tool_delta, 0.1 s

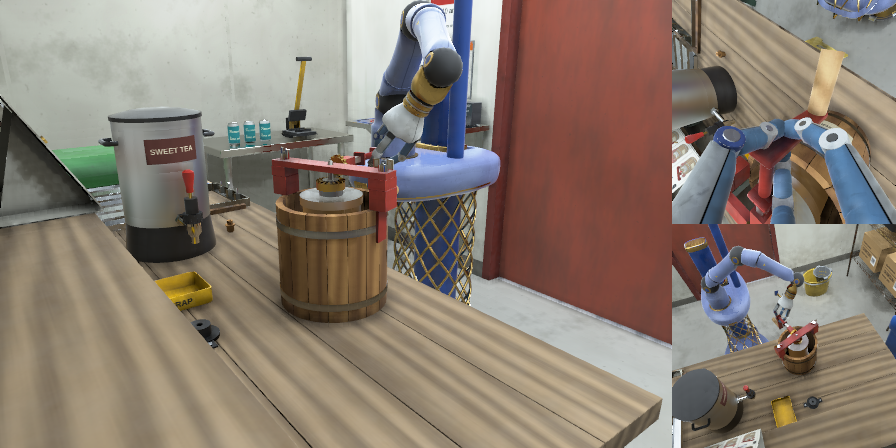R 89 224 1132, -47 80 36, 37 55 -74, 3, tips 0 -6 145, 4 3 145, -16 7 147. Base. Camera 1266, -1 31 95, 100 2 0

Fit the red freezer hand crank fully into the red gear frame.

R484507499500500500518t500519486i475484478m531484479
